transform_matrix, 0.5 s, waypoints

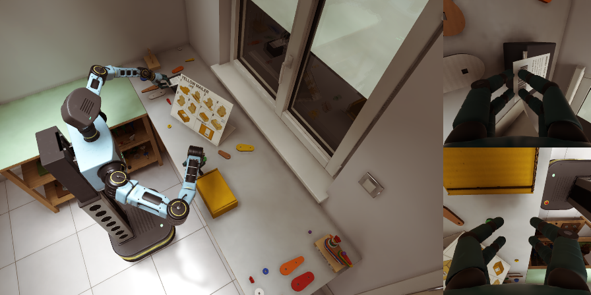R 440 -145 876, 0 27 -96, -100 1 0, 40, tips 19 -29 131, 19 28 131, -19 28 131, -19 -28 131. L 573 582 832, 67 2 -74, 74 3 67, 3, tips 18 9 132, 19 -11 132, -19 -11 132, -19 10 131. Base. Camera 205 -898 2197, 27 49 -83, 88 -48 0
right matrix: -0.008 -1.000 0.002 0.440 -0.962 0.008 0.273 -0.145 -0.273 0.001 -0.962 0.876; gripper: 0.040; thumb: 0.019 -0.029 0.131; index: 0.019 0.028 0.131; middle: -0.019 0.028 0.131; ring: -0.019 -0.028 0.131
left matrix: -0.034 0.741 0.671 0.573 0.999 0.028 0.019 0.582 -0.005 0.671 -0.742 0.832; gripper: 0.003; thumb: 0.018 0.009 0.132; index: 0.019 -0.011 0.132; middle: -0.019 -0.011 0.132; ring: -0.019 0.010 0.131
base: 0.000 0.000 0.000

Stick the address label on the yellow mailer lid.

right matrix: -0.008 -1.000 0.000 0.440 -0.960 0.008 0.281 -0.144 -0.281 0.003 -0.960 0.876; gripper: 0.041; index: 0.019 0.029 0.130; middle: -0.019 0.029 0.131
left matrix: -0.033 0.742 0.669 0.574 0.999 0.028 0.018 0.582 -0.005 0.670 -0.743 0.831; gripper: 0.000; thumb: 0.018 -0.007 0.124; index: 0.019 0.008 0.122; middle: -0.019 0.010 0.122; ring: -0.019 -0.007 0.123
base: 0.000 0.001 0.000
